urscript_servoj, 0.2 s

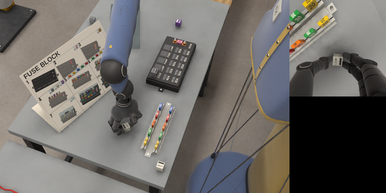R joints 77 16 -111 101 -68 -18 139, 612 36 36, 0 0 -100, 82 57 0, 24, tips 0 -24 177, 15 23 178, -15 22 178. Torso joints 943. Base. Camera 462 737 1251, 6 -58 -81, -99 -10 0
servoj([1.3373, 0.2835, -1.9413, 1.7612, -1.1806, -0.3103, 2.4303])
rq_move(214)
set_thumb([0.000, -0.024, 0.177])
set_index([0.015, 0.023, 0.178])
set_middle([-0.015, 0.022, 0.178])
set_torso([0.943])
set_base([0.000, 0.000, 0.0000])

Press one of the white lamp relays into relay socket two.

rq_move(241)
set_thumb([0.000, -0.011, 0.173])
set_index([0.015, 0.014, 0.176])
set_middle([-0.015, 0.013, 0.175])
set_base([0.000, 0.000, -0.0004])
